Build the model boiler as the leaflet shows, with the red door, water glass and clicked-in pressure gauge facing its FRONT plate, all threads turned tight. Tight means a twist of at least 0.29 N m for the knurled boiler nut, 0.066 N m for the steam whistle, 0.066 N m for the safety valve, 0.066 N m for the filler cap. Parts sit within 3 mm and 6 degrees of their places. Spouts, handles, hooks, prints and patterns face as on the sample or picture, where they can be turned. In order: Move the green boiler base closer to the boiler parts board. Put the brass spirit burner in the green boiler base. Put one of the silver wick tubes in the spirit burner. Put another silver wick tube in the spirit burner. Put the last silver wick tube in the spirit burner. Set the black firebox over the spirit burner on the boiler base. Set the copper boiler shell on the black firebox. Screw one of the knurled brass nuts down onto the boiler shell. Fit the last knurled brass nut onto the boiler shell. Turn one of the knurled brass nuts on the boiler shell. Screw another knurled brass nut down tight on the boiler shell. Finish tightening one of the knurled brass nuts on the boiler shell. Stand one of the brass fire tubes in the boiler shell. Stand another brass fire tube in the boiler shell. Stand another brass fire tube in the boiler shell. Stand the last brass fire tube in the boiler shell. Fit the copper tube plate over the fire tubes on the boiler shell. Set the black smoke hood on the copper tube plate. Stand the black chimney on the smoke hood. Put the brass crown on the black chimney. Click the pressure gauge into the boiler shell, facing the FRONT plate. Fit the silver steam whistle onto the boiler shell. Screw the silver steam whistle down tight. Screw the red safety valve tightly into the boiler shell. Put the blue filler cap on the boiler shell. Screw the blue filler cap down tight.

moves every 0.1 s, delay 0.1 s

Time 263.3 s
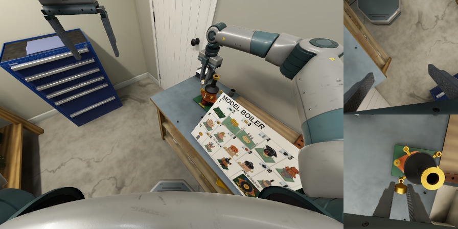C554 R552618401500600500558500419028e604545334 L431555359500600500401500484128e371500300

R500507498
hold
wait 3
R501498498
hold
hold
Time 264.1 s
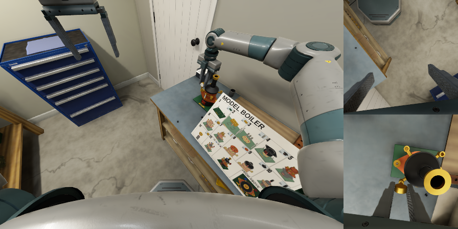C554 R552622401500600500558500419028e605547334 L431555359500600500401500484128e371500300

R501499498
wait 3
R500501499
R500503499500501500500
R500507499
R500509499
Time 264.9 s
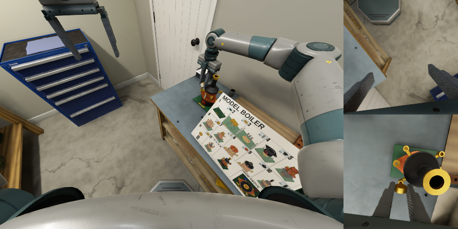C554 R552622401500600500558500419028e605547334 L431555359500600500401500484128e371500300

hold
R501502498
hold
hold
R500500499
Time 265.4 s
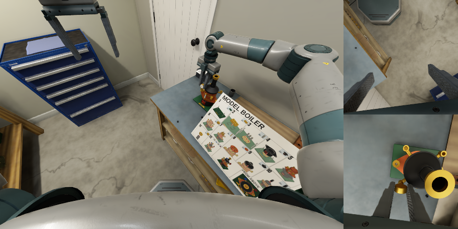C554 R552625401500600500558500418028e605548334 L431555359500600500401500484128e371500300

hold
R500503499
R500507499
R500511499
R501514499
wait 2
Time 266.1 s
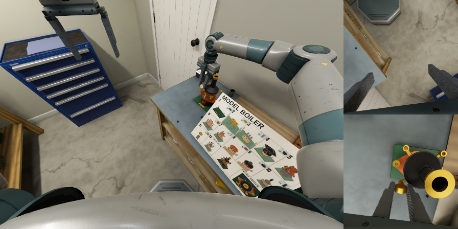C554 R552625402500600501557501418028e605549335 L431555359500600500401500484128e371501301

hold
R501518498
R501522498
hold
hold
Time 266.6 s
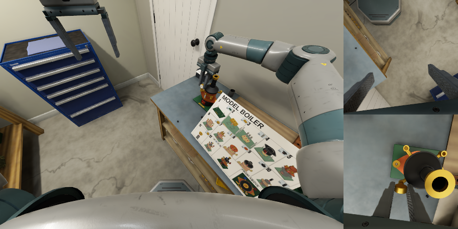C554 R552625402500600501557501418028e605549335 L431555360500600500401500484128e372501302

hold
hold
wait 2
R500515498
R500509498
R500503498
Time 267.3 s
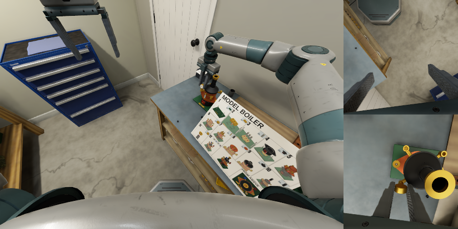C554 R552625402500600501557501418028e604549336 L431555360500600500401500484128e372501302

R500497498
R500496498
hold
hold
hold
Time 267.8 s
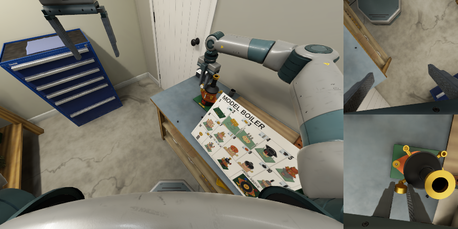C554 R552625400500600501557501418028e605548333 L431555359500600500401500484128e371500300

hold
hold
hold
R500496498499500500510
hold
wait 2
